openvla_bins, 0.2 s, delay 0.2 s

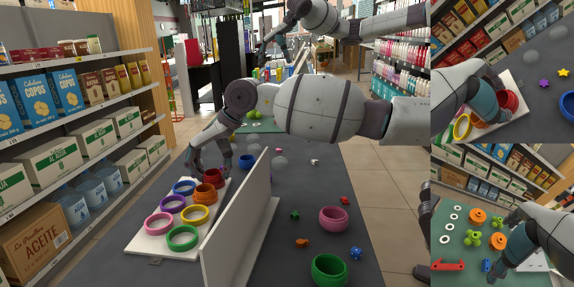R 280 -392 1310, 12 93 35, -80 -12 58, 119, tips 21 -14 152, 30 130 154, 6 130 155. L -8 84 793, 12 93 34, 96 -1 -29, 49, tips 21 -22 154, 30 -92 155, 6 -91 155. Base. Camera 402, -12 -93 -35

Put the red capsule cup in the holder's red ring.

128 128 128 128 128 128 255 128 128 128 128 128 128 128 128 128 128 128 128 128 128 128 99 128 128 128 128 128 128 128 127 128 128 128 128
